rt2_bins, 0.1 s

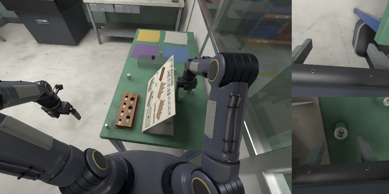R 559 -191 943, 0 0 -100, -2 -100 0, 62. L 307 449 984, 0 0 -100, 0 -100 0, 110. Base. Head 5 54. Camera 46 7 1579, 58 5 -81, 9 -100 0

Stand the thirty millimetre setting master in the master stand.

0 128 128 128 128 128 128 110 128 128 128 128 128 128 0 128 128 128 128 128
